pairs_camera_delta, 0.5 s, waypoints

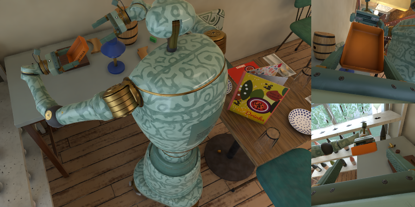R -261 -323 1128, -86 51 0, -43 -73 52, 110. L -388 -225 1164, 90 -41 15, 42 74 -52, 90. Base. Camera 1850, 2 -59 -81

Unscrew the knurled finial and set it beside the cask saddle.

R: position x=+0 y=+0 z=+0 | L: position x=+18 y=-20 z=-14 rotation rx=+0.2 ry=+0.1 rz=-0.1 grip=-10 | base forward=+0 left=+0 turn_left=+0.0
